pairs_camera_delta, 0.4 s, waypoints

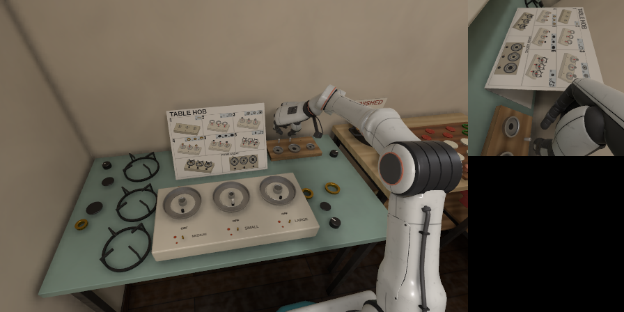R 234 -107 1045, 15 35 92, -95 -19 23, 7, tips 21 46 177, 22 87 178, 9 62 106, -14 57 93, -30 56 85. Base. Camera 762, 0 -74 -67

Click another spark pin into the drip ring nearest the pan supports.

position x=-2 y=-21 z=+75 rotation rx=+3.1 ry=-8.6 rz=-8.4 grip=+1 thumb thumb_x=+0 thumb_y=+1 thumb_z=+0 index index_x=+0 index_y=+0 index_z=+0 middle middle_x=+0 middle_y=+0 middle_z=+0 ring ring_x=+0 ring_y=+0 ring_z=+0 little little_x=+0 little_y=+0 little_z=+0 | base forward=+0 left=+0 turn_left=+0.0
